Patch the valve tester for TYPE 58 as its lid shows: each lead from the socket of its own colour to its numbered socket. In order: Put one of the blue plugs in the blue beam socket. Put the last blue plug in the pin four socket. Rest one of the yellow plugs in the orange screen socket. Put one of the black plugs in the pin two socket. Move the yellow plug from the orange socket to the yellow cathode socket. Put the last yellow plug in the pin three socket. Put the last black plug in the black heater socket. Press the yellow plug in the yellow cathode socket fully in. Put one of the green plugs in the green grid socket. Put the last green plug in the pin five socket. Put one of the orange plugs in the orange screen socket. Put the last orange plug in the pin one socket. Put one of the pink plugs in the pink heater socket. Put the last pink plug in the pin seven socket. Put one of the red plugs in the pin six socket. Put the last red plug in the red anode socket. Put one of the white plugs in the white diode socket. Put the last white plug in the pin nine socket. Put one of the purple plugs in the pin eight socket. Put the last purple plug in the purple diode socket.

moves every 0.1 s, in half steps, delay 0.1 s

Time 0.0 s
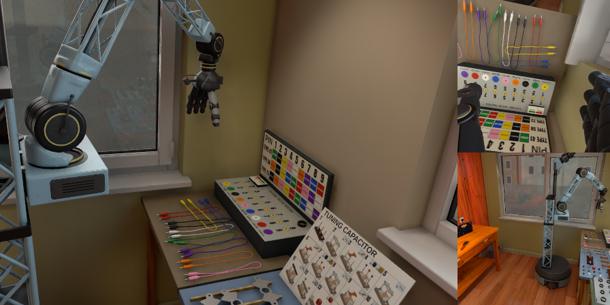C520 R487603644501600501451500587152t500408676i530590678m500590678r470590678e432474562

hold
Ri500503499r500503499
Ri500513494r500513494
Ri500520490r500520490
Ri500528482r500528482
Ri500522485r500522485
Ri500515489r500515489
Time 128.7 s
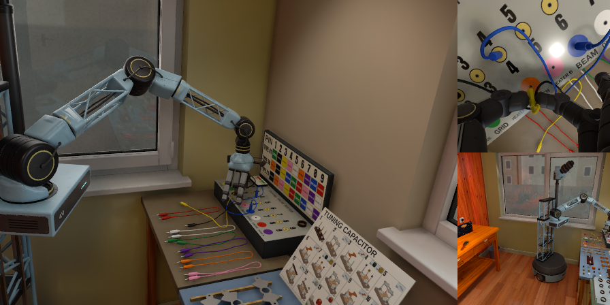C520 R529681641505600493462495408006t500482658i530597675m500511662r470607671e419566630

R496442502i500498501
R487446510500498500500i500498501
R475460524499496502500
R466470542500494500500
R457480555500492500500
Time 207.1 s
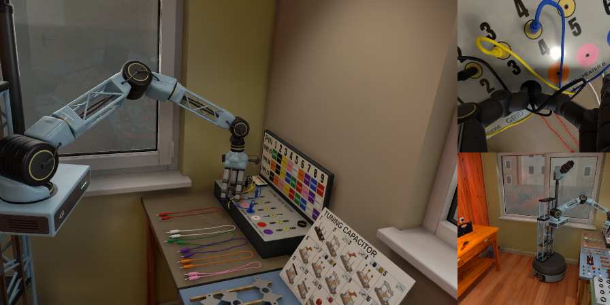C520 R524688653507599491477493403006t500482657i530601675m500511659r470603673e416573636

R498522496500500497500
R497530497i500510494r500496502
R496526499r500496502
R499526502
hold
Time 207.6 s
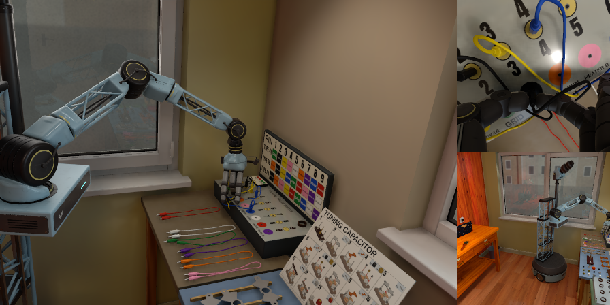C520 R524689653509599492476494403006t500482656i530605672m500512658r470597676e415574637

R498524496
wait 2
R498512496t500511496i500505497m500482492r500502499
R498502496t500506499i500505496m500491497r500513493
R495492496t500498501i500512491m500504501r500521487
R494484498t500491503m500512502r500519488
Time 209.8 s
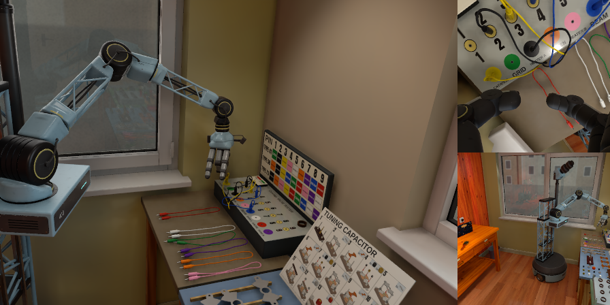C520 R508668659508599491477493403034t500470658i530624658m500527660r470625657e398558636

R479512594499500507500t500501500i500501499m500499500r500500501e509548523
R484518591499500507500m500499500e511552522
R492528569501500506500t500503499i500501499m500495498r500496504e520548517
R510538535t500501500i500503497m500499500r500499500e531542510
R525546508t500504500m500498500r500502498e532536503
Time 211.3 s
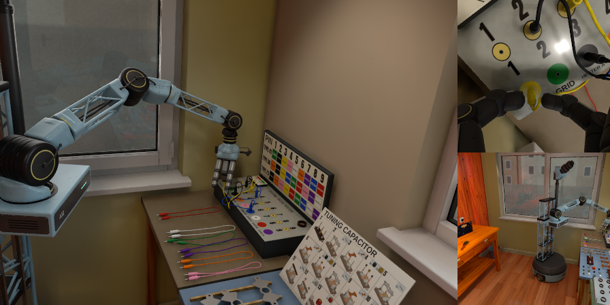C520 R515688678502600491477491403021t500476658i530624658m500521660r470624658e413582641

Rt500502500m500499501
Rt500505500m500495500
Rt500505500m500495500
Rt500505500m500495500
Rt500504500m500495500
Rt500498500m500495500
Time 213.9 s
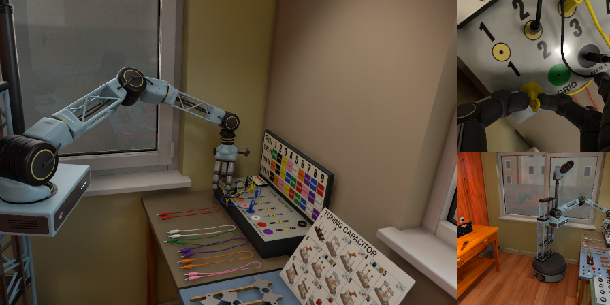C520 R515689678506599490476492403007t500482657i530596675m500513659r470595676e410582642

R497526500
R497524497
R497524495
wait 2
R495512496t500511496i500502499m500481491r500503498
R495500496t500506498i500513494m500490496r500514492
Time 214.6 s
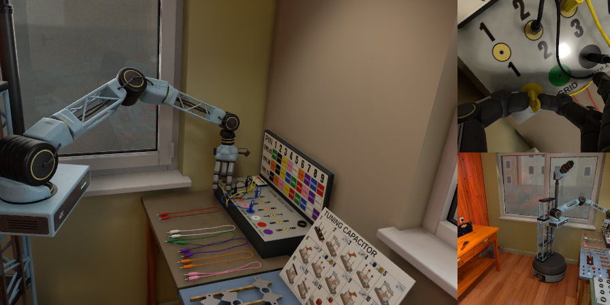C520 R515690678506599490477492403007t500483656i530595676m500514658r470595677e411582642

R494492498498500499500t500497501i500522487m500503500r500517491
R493484499t500491501i500521487m500511501r500522486
R486470501t500486502i500516489m500516500r500518487e481484505
R478460505t500487501i500511491m500514500r500513490e472476505
R462458508t500494500m500507500e462468505
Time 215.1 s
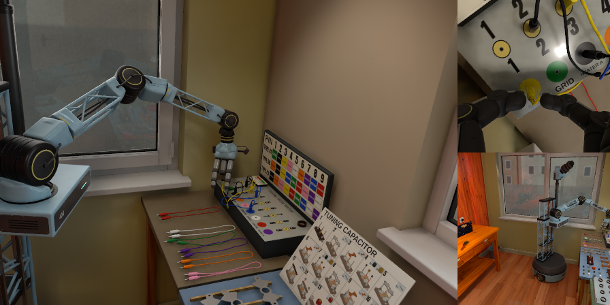C520 R513685678506599490477492403028t500473658i530620661m500524660r470620661e406578643

R453460510m500501500
R450450510t500501499i500505496
R454440511t500501500i500505496
R464446506
R475462505i500503497
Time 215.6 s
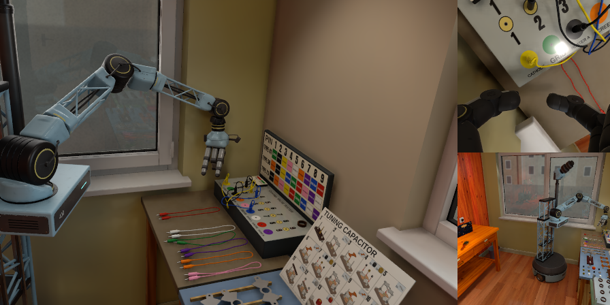C520 R501672681507599490477492403035t500470658i530623659m500528660r470625657e395567642

R487480503
hold
R500500500
hold
R500500497
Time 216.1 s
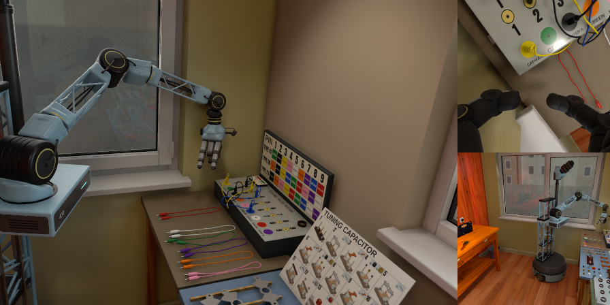C520 R499668681506599490477491403034t500470658i530625657m500528660r470625657e394565642

R496502489
R494508476t500502500m500499500
R487514456502498501500t500505500m500495500
R480520437500496503500e480474493
R472526415500496503500t500504500m500496500
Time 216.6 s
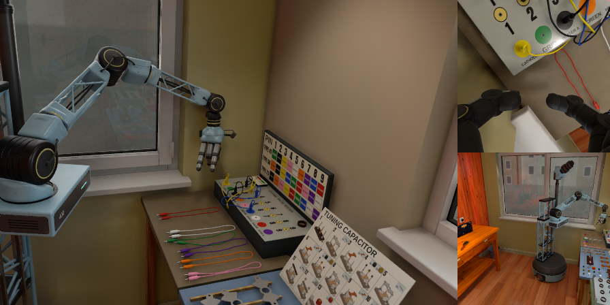C520 R497670677506599490477492403032t500471658i530625657m500526660r470625657e392563641

R468532401500496503500t500503500m500496500
R466534391500494503500t500503500
R465534388500494503500t500499500m500499500e489460478
R463536388500494503500t500503498i500496504m500494498r500498502
R464536387499496502500t500502500i500500501m500500501r500500499
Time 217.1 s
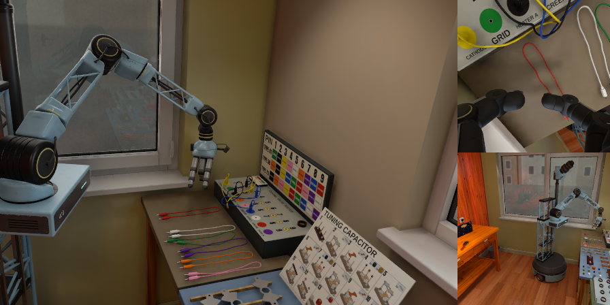C520 R488680648504600492483493402022t500475658i530625657m500521660r470625657e388550635

R467536387499496502500t500502499i500499501m500497499r500499500
R465536388499494504500t500501500i500501499m500502501r500501499
R464536390499494504500r500505496e524474471
R465536388500494503500i500503497r500505496e527476471
R464536390500494503500
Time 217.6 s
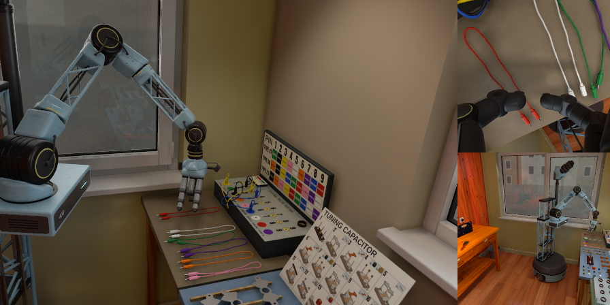C520 R480689621502600492487493401019t500477657i530623659m500519659r470622660e392542628

R465534388500496503500
R464536390500496503500
R465534395500494503500
R470530408
R476524426499496502500
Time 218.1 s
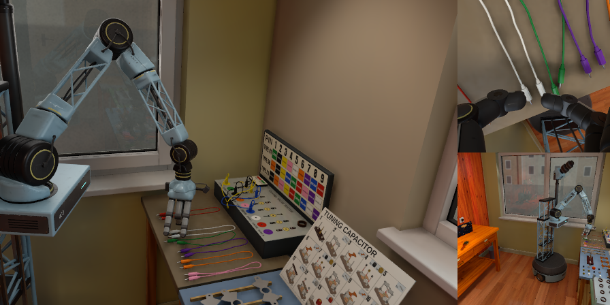C520 R471698593501600493493494400019t500478657i530623659m500520660r470623658e405535616

R482516449e528500479
R490510468499498502500e517502488
R494504485e508502496
Re503502500
hold
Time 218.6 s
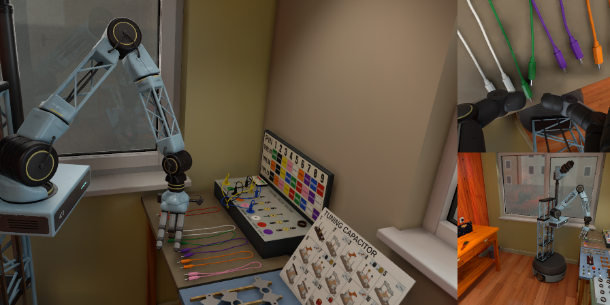C520 R467702580500600493495493400019t500478657i530622659m500520660r470623658e412534609

R500500500
R503502500
R511506499502500501500
R521510499503500500500
R535518498504500501500
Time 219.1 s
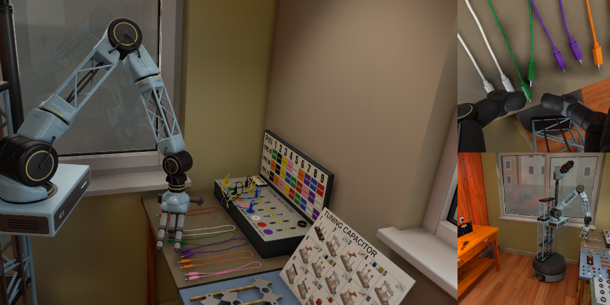C520 R468703580500600493495493400019t500478657i530622659m500520660r470623658e415535609

R540524499506500499500
R534530500
R521530499t500501500i500502498m500499500
R510526500t500502500i500501499m500497499r500501499
R503522500t500501500i500502498m500499500e517516501
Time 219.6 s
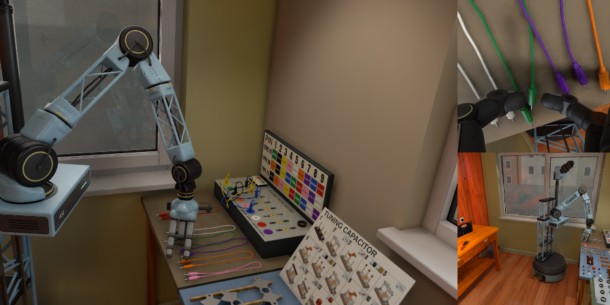C520 R476710580500600496495496400019t500478657i530622659m500520660r470623658e424541608

R500516497t500501500m500498500e512510502
R500510500i500504496m500500501r500502498e508506499
Rt500500501m500501501r500503497e504504498
Ri500505496
Rt500500501i500503497m500499500r500502498
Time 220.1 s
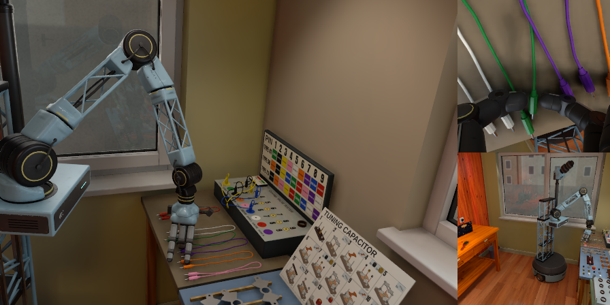C520 R476713580500600496495496400015t500479657i530622660m500518660r470622659e426542608

Rt500504501m500496500
hold
Rt500499501m500496500r500503497
R500504497m500495501
hold
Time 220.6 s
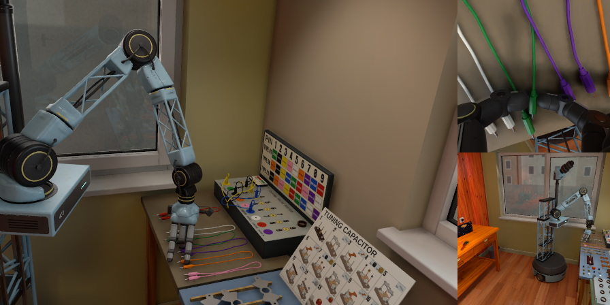C520 R476713580500600497495497400009t500481657i530624657m500514660r470621660e426542607

Rm500495500
Rt500505499i500498502m500493496r500502498
Rt500510496i500493506m500487491r500499501
Rt500514494m500481487r500495504
Rt500512495i500492506m500483490r500493505
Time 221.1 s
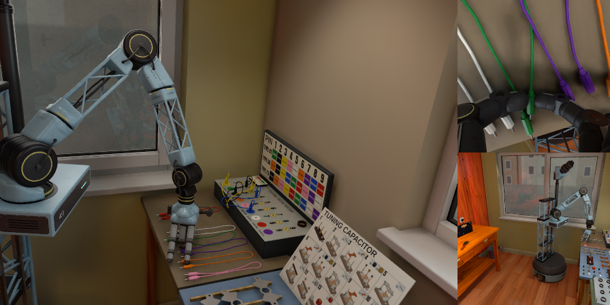C520 R476713580500600497495497400005t500482656i530621660m500510659r470619662e426542607

R500500497t500510496i500492506m500486492r500493505
R498496499i500492506r500493505
R500488500t500511495i500492506m500484490r500492505
R500478500i500492505m500483490
R500464500t500512494i500492505m500482489r500495503
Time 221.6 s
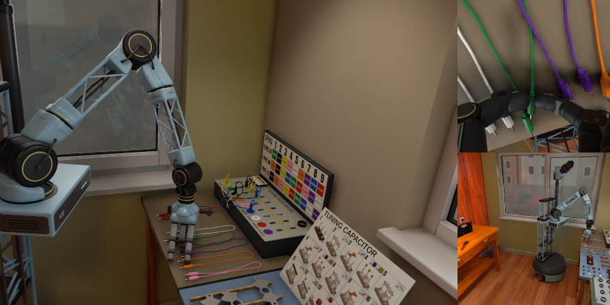C520 R476712580500600496495496400004t500483657i530614666m500510660r470610669e425542608

R498456499i500492505m500481488r500494503
R499460502t500512494i500492505r500494503
R500472500t500513493i500492505m500480487r500494503
R500486500i500493503r500494503
hold
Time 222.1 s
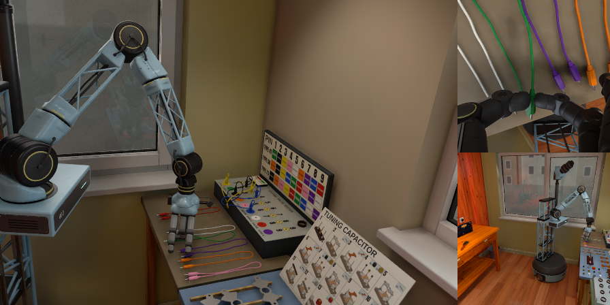C520 R476702580500600496495496400003t500483657i530600674m500510660r470600674e418536607

R501500498i500497501r500496502
Ri500497501r500497501
hold
hold
R506496505501502496500
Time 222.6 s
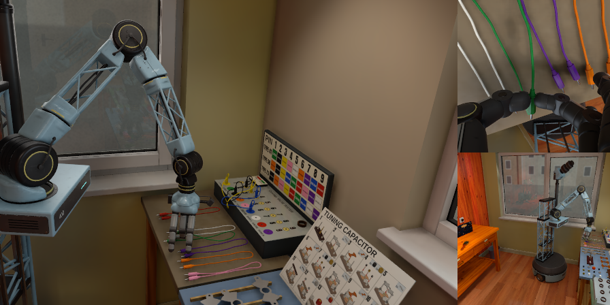C520 R476702580500600496495496400003t500483657i530595676m500510660r470595676e418536607

R515490513502504488500
R526480525504504477500
R536472532503506468500
R533474530502506473500
R523480522499504479500
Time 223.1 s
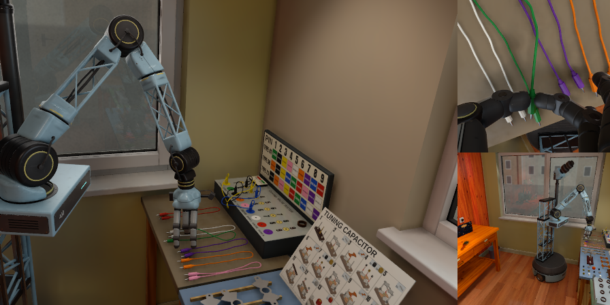C520 R483697585517599498491499400003t500483657i530595676m500510660r470594676e414529603

R522484518500504482500
R522484518500504482500
R522486518500504482500
R520486519500504482500
R525480520498504480500
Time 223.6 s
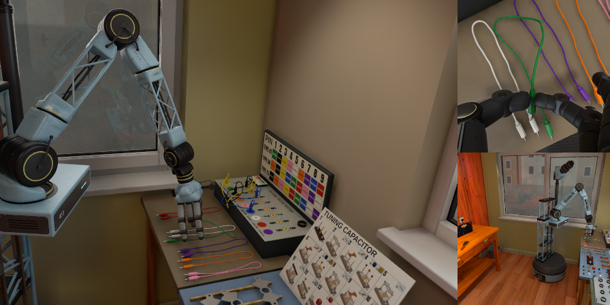C520 R489693590533594496487501401003t500483657i530595676m500510660r470594676e415524594

R529474524498504477500e524480442
R533474532497506472500e517490464
R537472533497506469500
R548466542495508462500
R559456554493510452500
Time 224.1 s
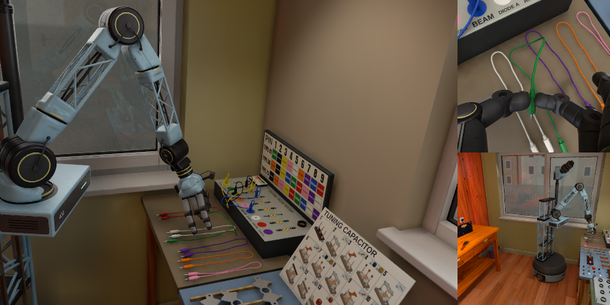C520 R497687596551585492483501401003t500483657i530595676m500510660r470594676e418522588

R567452561491508445500
R568450562488506443500
R571448562486506442500
R571450562485504440500
R568456562483502442500e496588598
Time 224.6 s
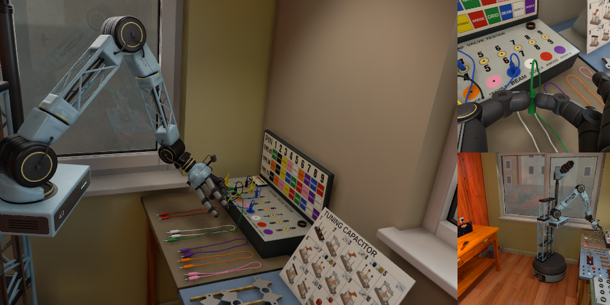C520 R514674611583553481477502403003t500483657i530595676m500510660r470594676e416531603

R567466561484502445500e501600599
R559482554484502450500e507606589
R551500542486500457500e513606576
R535518529490500468500e513596560
R522532518494500479500e513582544
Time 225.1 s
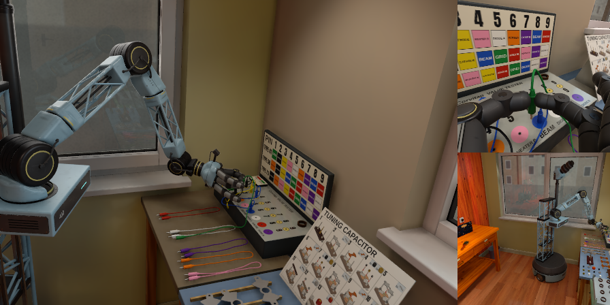C520 R531666625596510475475500403003t500483657i530595676m500510660r470594676e418555624

R511544509
R504548501499498494500
R501542498
R500536500
R500526500
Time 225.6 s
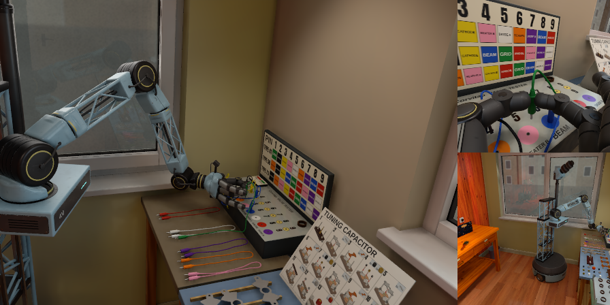C520 R534676628597500475475500403003t500483657i530595676m500510660r470594676e421571632

R500516500
R500508497
hold
hold
R500500500
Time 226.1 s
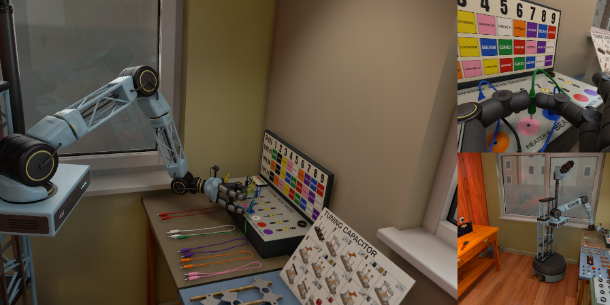C520 R534680628597500475475500403003t500483657i530595676m500510660r470594676e422574633

hold
R499502502
R499508504501500498500
R501514506503500497500
R500514503
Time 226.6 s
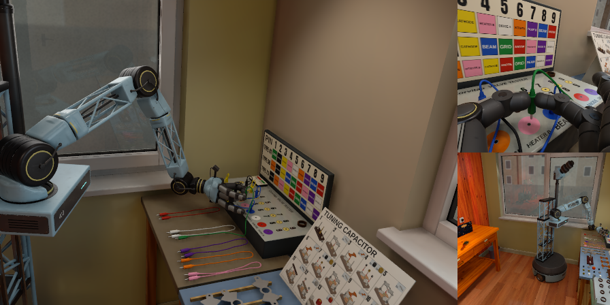C520 R533681628597499475475500403003t500483657i530595676m500510660r470594676e422575633

R500512500
R503510500
R506508499
R503506500
R498504499
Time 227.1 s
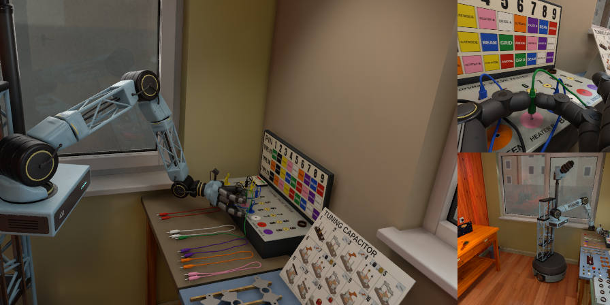C520 R534684629597499475475501403003t500483657i530595676m500510660r470595676e424579634

hold
hold
hold
R497502500
hold
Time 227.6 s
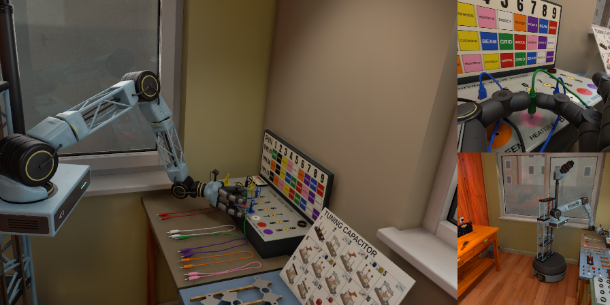C520 R534684629597499475475501403003t500483657i530595676m500510660r470595676e423579634

R497504500
R499506502
R499508502
R500510500
hold
